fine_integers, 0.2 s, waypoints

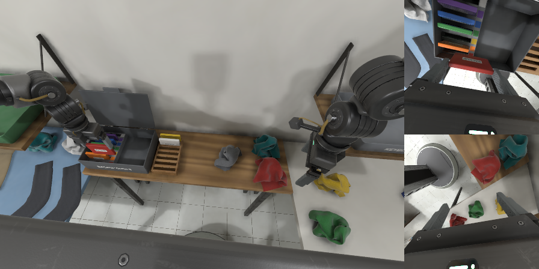R 380 -269 302, 0 0 -100, 94 -34 0, 110. L 457 468 176, 0 0 -100, 0 -100 0, 99. Base. Head 6 54. Camera 123 8 778, 58 6 -81, 10 -99 0
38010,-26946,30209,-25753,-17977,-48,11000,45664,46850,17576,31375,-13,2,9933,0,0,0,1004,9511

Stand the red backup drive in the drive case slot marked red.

38003,-26984,30214,-25754,-17979,-51,11000,44327,50917,17185,31395,6,36,8800,0,0,-1,1005,9510
